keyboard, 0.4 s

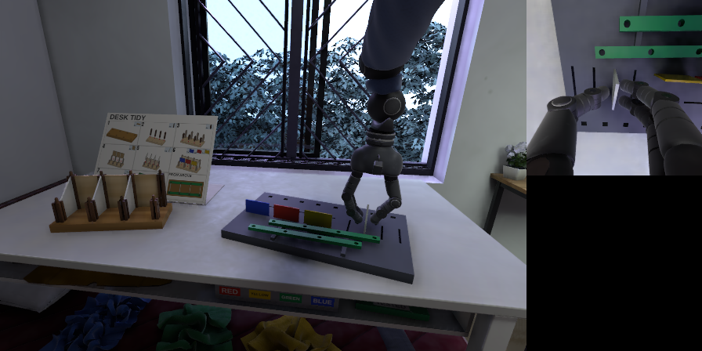R 260 303 622, -3 100 1, -92 -3 39, 15, tips 0 -20 177, 15 18 178, -15 18 178. Base. Camera 367, 0 31 95, 100 -1 0

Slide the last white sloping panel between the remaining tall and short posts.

> a1 f4 x5 thumb 0 5 0 index 0 -4 0 middle 0 -4 1
